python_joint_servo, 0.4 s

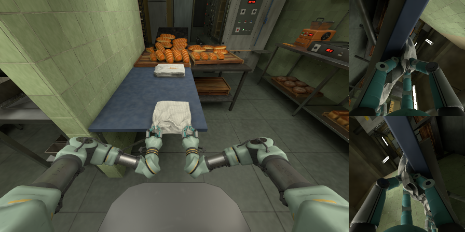R joints 61 23 -115 102 3 -114 33, 583 -87 23, 100 1 -2, -2 86 -50, 5, tips 0 -10 148, 9 6 149, -10 5 149. L joints 62 25 -117 104 4 -116 36, 582 113 25, 100 1 -1, -1 87 50, 7, tips 0 11 147, 11 -7 148, -10 -5 148. Torso joints 319. Base. Head 0 42. Camera 110 0 560, 74 0 -67, 0 -100 0
right.servo_j([1.071, 0.399, -2.009, 1.786, 0.044, -1.988, 0.578])
right.gripper.move(0.005)
right.move_thumb(0.000, -0.010, 0.148)
right.move_index(0.009, 0.006, 0.149)
right.move_middle(-0.010, 0.005, 0.149)
left.servo_j([1.091, 0.445, -2.037, 1.818, 0.063, -2.021, 0.628])
left.gripper.move(0.007)
left.move_thumb(0.000, 0.011, 0.147)
left.move_index(0.011, -0.007, 0.148)
left.move_middle(-0.010, -0.005, 0.148)
torso.move(0.319)
base.move(0.000, 0.000, 0.000)
head.move(0.000, 0.735)

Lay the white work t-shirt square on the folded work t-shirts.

right.servo_j([1.073, 0.398, -2.008, 1.786, 0.045, -1.986, 0.577])
right.gripper.move(0.008)
right.move_thumb(0.000, 0.006, 0.139)
right.move_index(-0.014, -0.008, 0.134)
right.move_middle(0.012, -0.007, 0.134)
left.servo_j([1.108, 0.438, -2.059, 1.818, 0.085, -2.035, 0.652])
left.gripper.move(0.000)
left.move_thumb(0.000, -0.004, 0.139)
left.move_index(-0.008, 0.004, 0.136)
left.move_middle(0.012, 0.008, 0.134)
